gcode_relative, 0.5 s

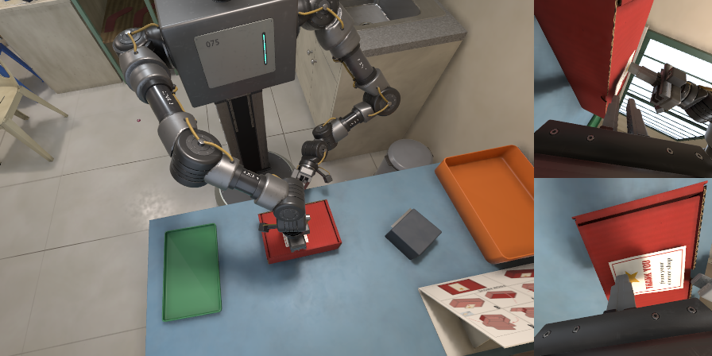R 578 14 848, 0 9 -100, -99 11 0, 0. L 462 52 862, 73 -65 -21, 26 -3 97, 14. Base. Camera 810 -105 1717, -48 10 -87, 31 95 -6

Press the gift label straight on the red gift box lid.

T1 G91 G1 X-19.3 Y2.2 Z13.9
T2 G91 G1 X-2.6 Y91.7 Z25.8 A0.0 B0.0 C0.0 S40.1
